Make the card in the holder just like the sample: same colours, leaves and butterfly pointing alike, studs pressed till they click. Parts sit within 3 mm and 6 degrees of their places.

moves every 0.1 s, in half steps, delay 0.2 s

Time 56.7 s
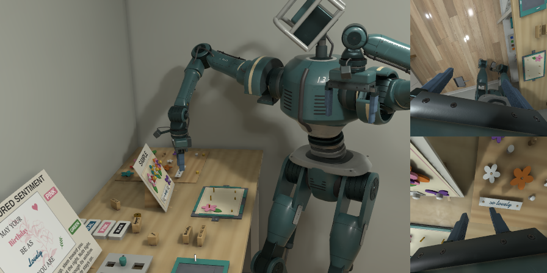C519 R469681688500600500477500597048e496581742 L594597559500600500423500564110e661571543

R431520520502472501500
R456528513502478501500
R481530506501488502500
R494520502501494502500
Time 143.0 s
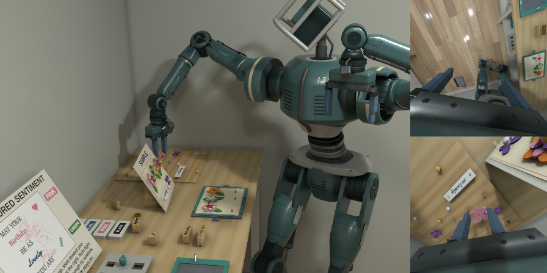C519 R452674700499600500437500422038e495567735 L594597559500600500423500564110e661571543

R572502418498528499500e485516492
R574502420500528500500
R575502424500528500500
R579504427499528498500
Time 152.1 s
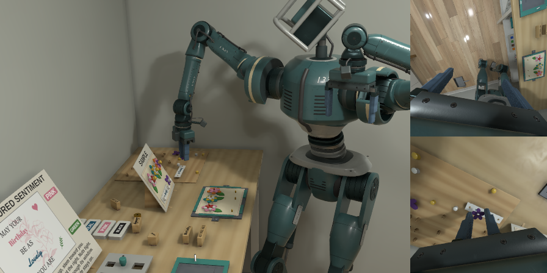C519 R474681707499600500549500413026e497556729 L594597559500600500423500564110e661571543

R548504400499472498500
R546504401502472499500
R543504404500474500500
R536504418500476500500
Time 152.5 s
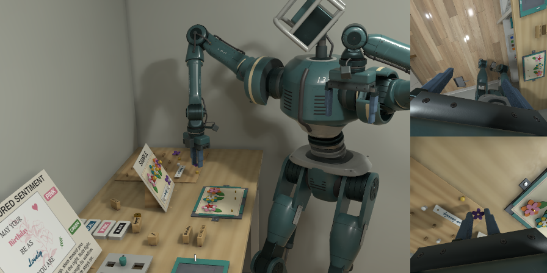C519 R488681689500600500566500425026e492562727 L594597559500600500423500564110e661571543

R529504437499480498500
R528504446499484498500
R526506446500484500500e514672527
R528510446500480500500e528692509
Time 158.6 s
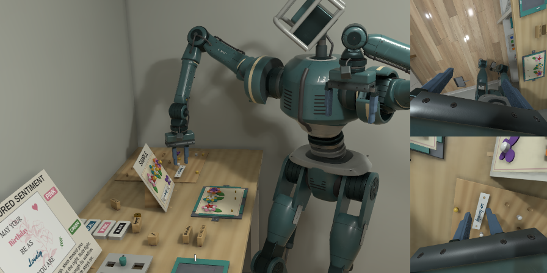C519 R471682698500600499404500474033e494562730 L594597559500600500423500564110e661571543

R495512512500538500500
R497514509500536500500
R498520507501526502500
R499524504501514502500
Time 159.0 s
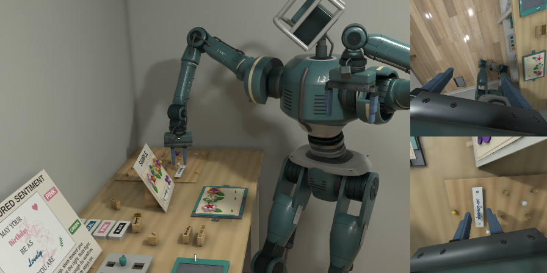C519 R469684701500600500400500502033e493563730 L594597559500600500423500564110e661571543

R500516500500506500500
hold
hold
R502512501
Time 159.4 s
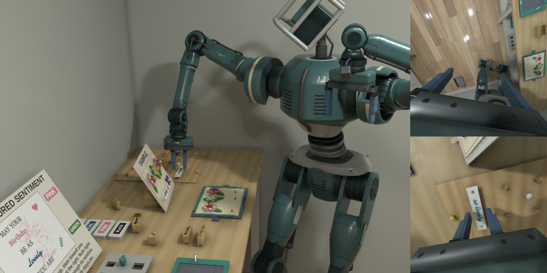C519 R469688702500600500401500516033e491566730 L594597559500600500423500564110e661571543

R504524501
R504524499
R500514500
R500506500
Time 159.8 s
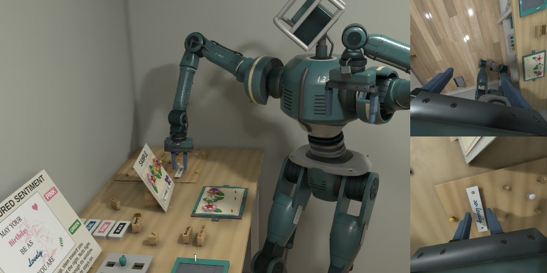C519 R470691702500600500401500516033e490568730 L594597559500600500423500564110e661571543

hold
hold
R500500500500500500486
hold
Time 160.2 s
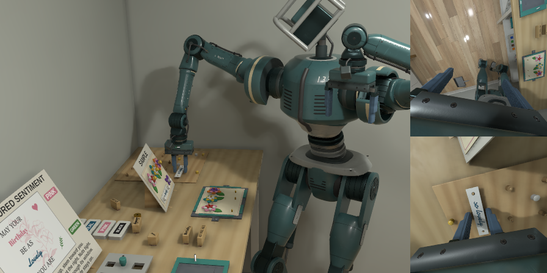C519 R470693702500600500401500516033e490570730 L594597559500600500423500564110e661571543

hold
hold
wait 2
R500488500
R500476500
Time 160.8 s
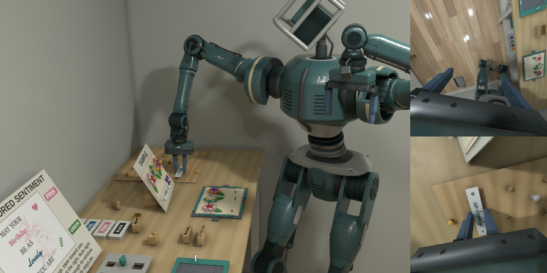C519 R470693702500600500401500516023e490570730 L594597559500600500423500564110e661571543

R500472500
R502476499
R502486499
hold
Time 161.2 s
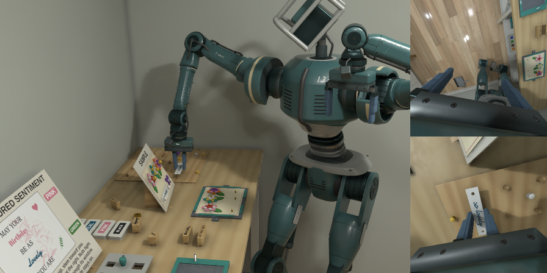C519 R470689702500600500401500516023e491566730 L594597559500600500423500564110e661571543

hold
hold
B499504496
B497512489
B495520481
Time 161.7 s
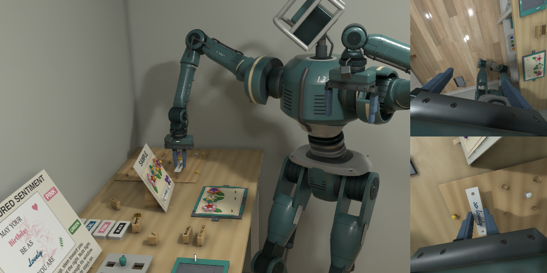C519 R470687702500600500401500516023e492565729 L594597559500600500423500564110e661571543

B493526475
B492530471
B492532469
B493531470
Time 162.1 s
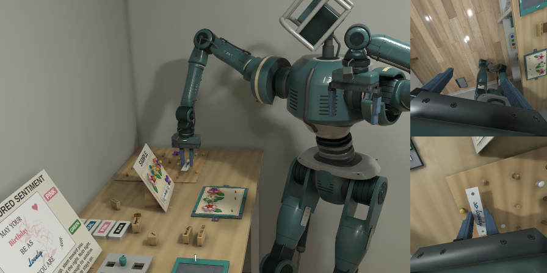C519 R479687705500600500402500521023e502565731 L596597556500600500427500568110e662571537

B493528473
B494521479
B496514486
hold
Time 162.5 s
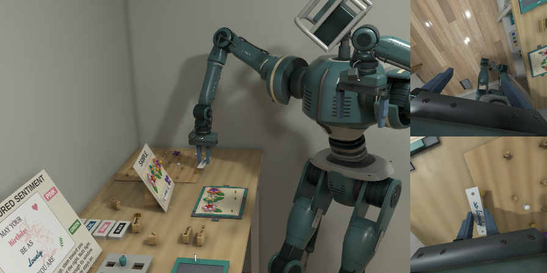C519 R496687709500600500404500529023e521565733 L599597551500600500433500574110e663571526

hold
hold
hold
hold
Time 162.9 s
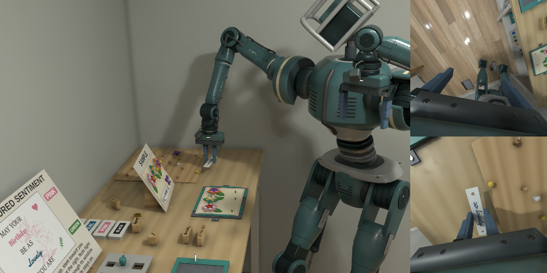C519 R500687710500600500405500532023e526565734 L600597549500600500435500576110e664571523

hold
hold
R518490482500498500500
R540480463
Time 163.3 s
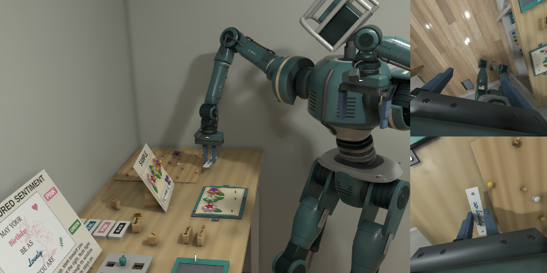C519 R500687710500600500405500531023e526565734 L600597549500600500435500576110e663571523

R561484442500496500500
R574496424499496498500
R568502412499496498500
R556504400499496498500
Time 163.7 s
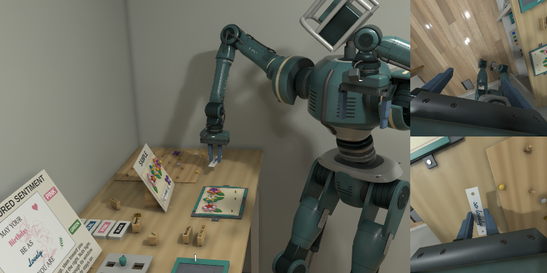C519 R508684703500600500404500530023e526561732 L600597549500600500435500576110e663571523

R539504392500496500500
R526504388500496500500
R513504394499496498500
R506502406499496498500e505694502
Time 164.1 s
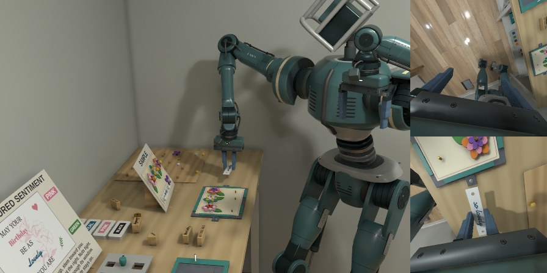C519 R519684686500600500404500527023e523575736 L600597549500600500435500576110e663571523

R501502404500496500500e502688463
R497502393500496500500e488664424
R495502389502494499500e481636396
R495502387e479608383
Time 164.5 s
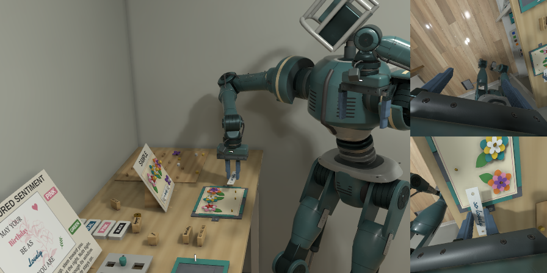C519 R521684661500600499403500524023e522615736 L600597550500600500435500576110e663571523

R495504393500494500500
R497506406
R497512428498496501500
R497522453
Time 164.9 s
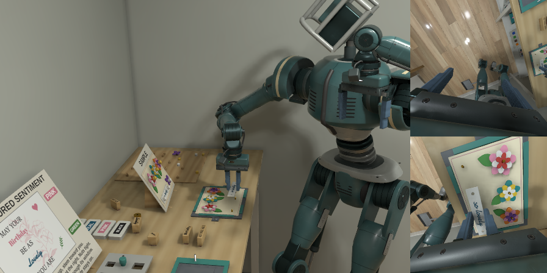C519 R520684641501600500402501521023e518639713 L600597549500600500435500576110e663571523

R498522477
hold
R501502497
hold
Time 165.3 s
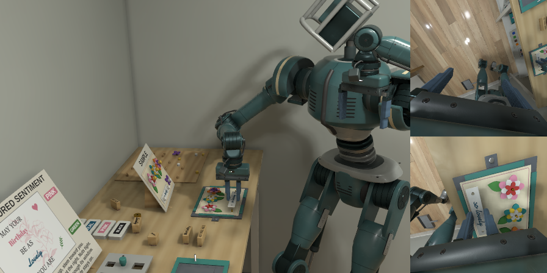C519 R519687627500600500402500519023e518644702 L600597549500600500435500576110e663571523

hold
R501506502
R502514504
R502520504
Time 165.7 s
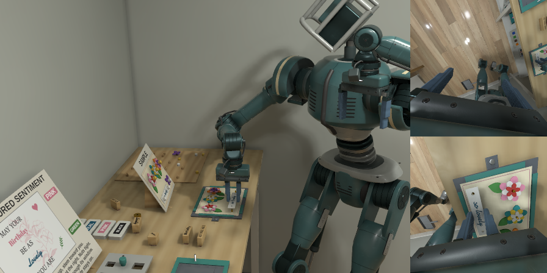C519 R519688626500600500402500519023e518645701 L600597549500600500435500576110e663571523

R501520502501498502500
R500514500
R500508500500500500510
R500504500500500500505
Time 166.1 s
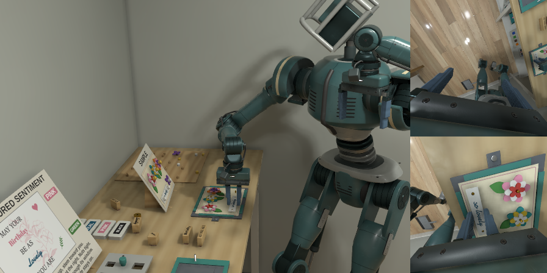C519 R519692627500600500402500518023e519645702 L600597549500600500435500576110e663571523

hold
hold
hold
hold
R500484500
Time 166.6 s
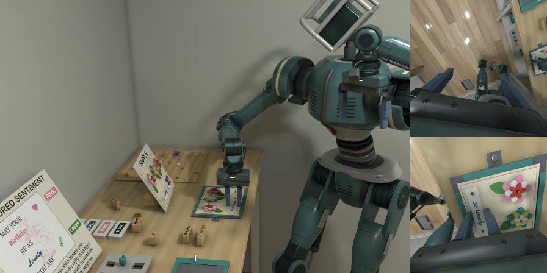C519 R519693627500600500402500518028e519646702 L600597549500600500435500576110e663571523

R499466503499500498513
R492450520
R481448543
R469462570
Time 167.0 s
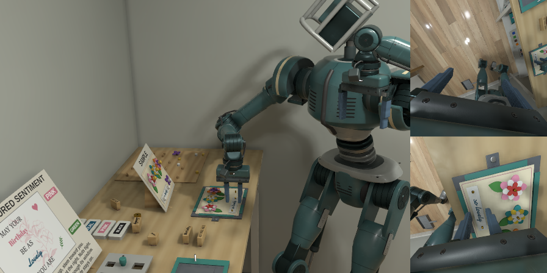C519 R519689627500600500402500518031e518645702 L600597549500600500435500576110e663571523

R461482590
R456494599
R456498599
R456498599
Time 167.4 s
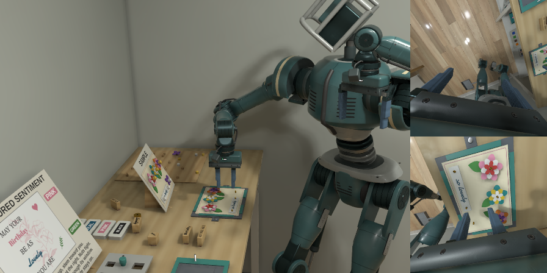C519 R512681643500600499402500518041e517634716 L600597549500600500435500576110e663571523

R457498600
R456498599
R455498600
R455498600
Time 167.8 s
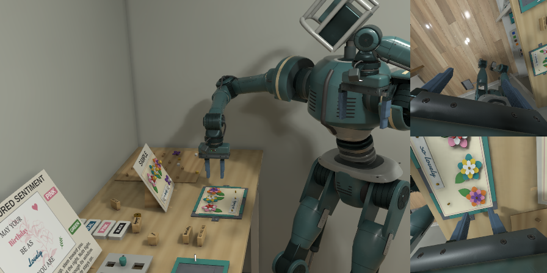C519 R503682664500600500402500517041e520613734 L600597549500600500435500576110e663571523

R456496601
R456496601501500502500
R457496600
R457498600
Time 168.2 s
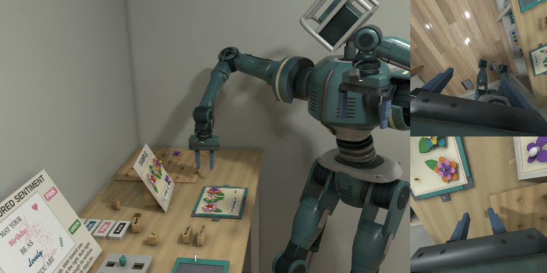C519 R494681685501600500401501517041e523585739 L600597549500600500435500576110e663571523

R456498599
R456498599
R459498600
R459498600
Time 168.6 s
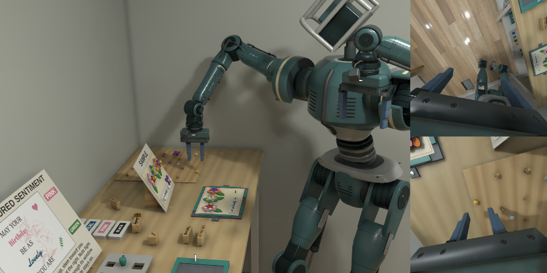C519 R484681706500600500402500517041e527574739 L600597549500600500435500576110e663571523

R459498600501498502500
R459498600
R459500600
R460502597
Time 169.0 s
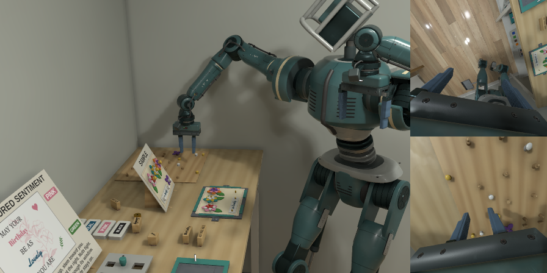C519 R475681727500600500401500517041e529574741 L600597549500600500435500576110e663571523

R462504592
R466512581
R473522564502498499500
R483530539
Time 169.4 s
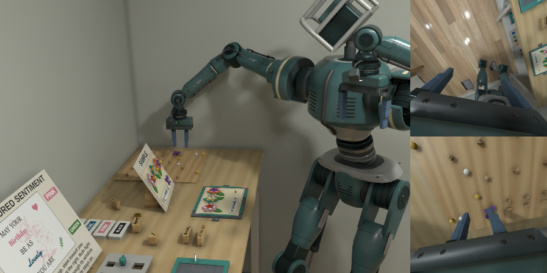C519 R466682748500600499401500517041e528581742 L600597549500600500435500576110e663571523

R491532518
R498522505
hold
hold
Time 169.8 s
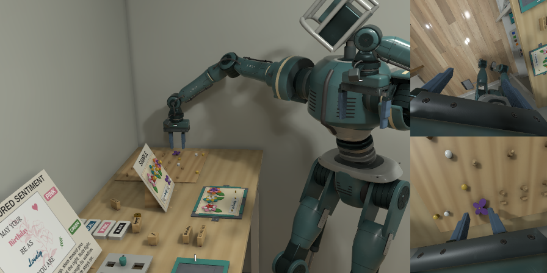C519 R463688755501600500401501516041e525591741 L600597549500600500435500576110e663571523

hold
R494506496
R490512494
R492518493
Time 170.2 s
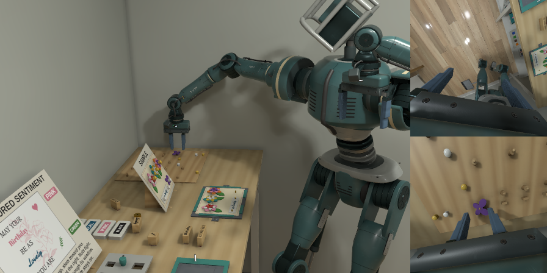C519 R463689755500600500401500516041e525592741 L600597549500600500435500576110e663571523

R496518497
R498516501
R500512500500498500500
hold
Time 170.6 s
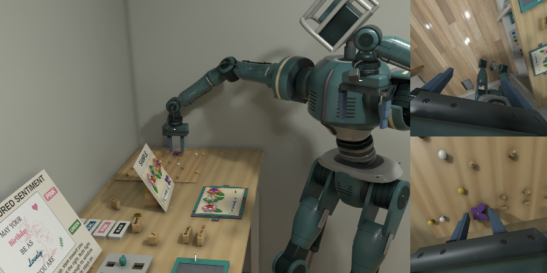C519 R462692754500600500401500516041e524595740 L600597549500600500435500576110e663571523

hold
R500500500500500500486
hold
hold
hold
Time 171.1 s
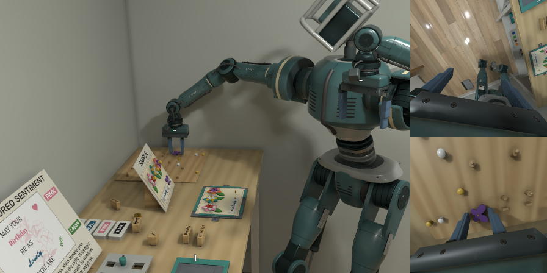C519 R462693754500600500401500515040e523597740 L600597549500600500435500576110e663571523

hold
hold
R500484500
R501466497
R511448481
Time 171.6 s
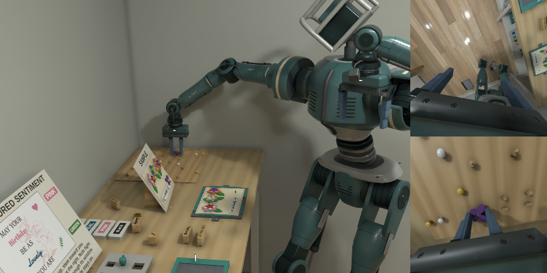C519 R462693754500600500401500515030e523597740 L600597549500600500435500576110e663571523

R525446459500502500500
R539460437
R549482417
R553496408
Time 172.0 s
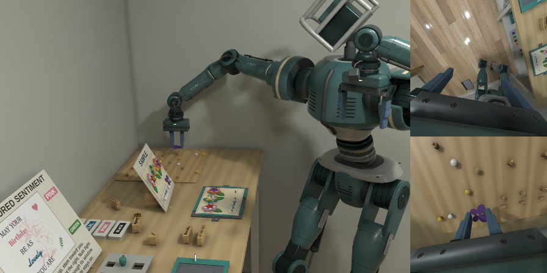C519 R464684750500600501401500516030e526586742 L600597549500600500435500576110e663571523

R554500405497502499500
R554502405
R554502405
R553502403
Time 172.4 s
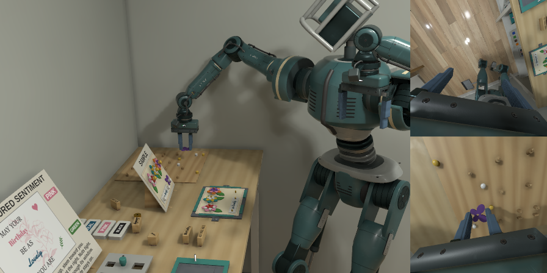C519 R475681731500600501401500516030e529574741 L600597549500600500435500576110e663571523

R554502405
R556502404
R554502405
R554502405499502498500
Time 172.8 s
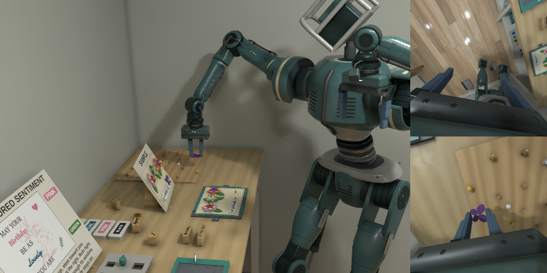C519 R486681714500600500401500517030e529569738 L600597549500600500435500576110e663571523

R556504404e484536503
R556504404e481558507
R555504402e481578511
R557504406e486612511
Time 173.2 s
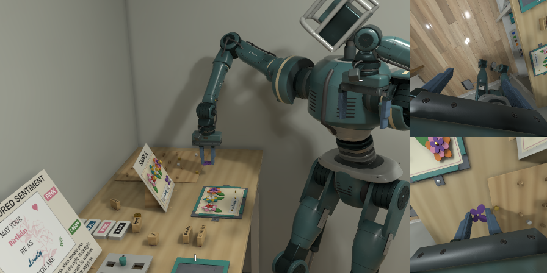C519 R499681691501600500401500517030e525572737 L600597549500600500435500576110e663571523

R557504406
R555504407499502498500
R552508410
R547516422
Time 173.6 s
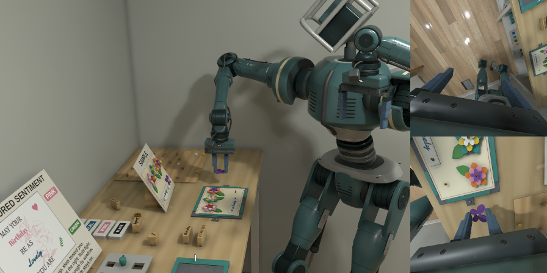C519 R511682671500600500402500518030e522595739 L600597549500600500435500576110e663571523

R539524434
R525532459
R512534483
R503522496500500500500
